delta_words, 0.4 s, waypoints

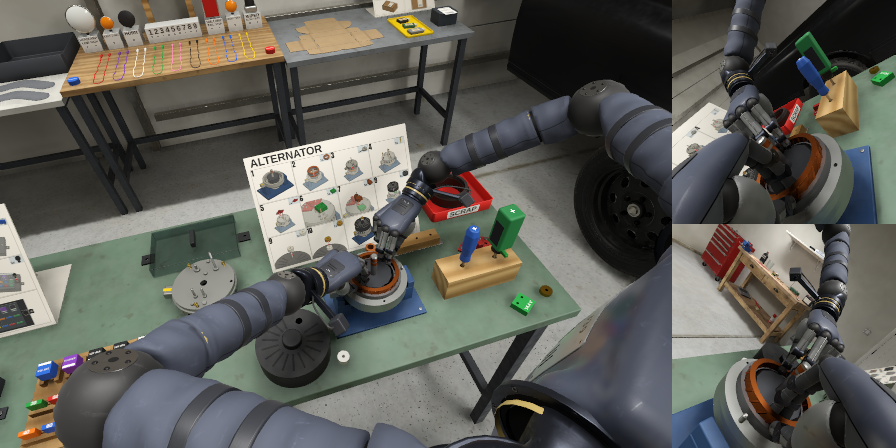R 88 678 557, -25 93 -25, -65 -35 -67, 4, tips 15 37 122, 24 56 126, 8 56 127, -10 43 56, -22 41 51. L 14 680 480, 24 93 28, -64 37 -67, 5, tips 12 -40 122, 22 -59 125, 5 -61 125, -10 -43 56, -22 -41 51. Base. Camera 804, -3 71 70, 100 4 0

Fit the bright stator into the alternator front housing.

R right 1 down 2 near 1 tipnear 1 open 15t500491501i499510500m498510499r500499502l500499502 L down 2 tipright 1 open 17t500513501i500490500m500491500r500501502l501501501
